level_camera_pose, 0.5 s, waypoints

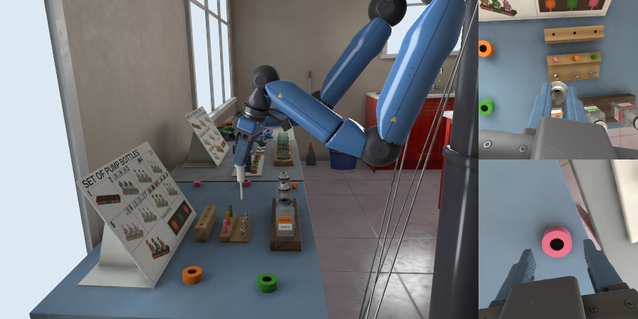R 4 440 1453, -1 100 0, 36 0 93, 66. L -7 253 959, -32 94 13, 36 -1 93, 19. Base. Camera 499, -1 26 97, 100 5 0
R501610613499600500536500593066 L498563490468594513536499593019 B500500500

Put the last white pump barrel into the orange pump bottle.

L526558484461591516536499593009
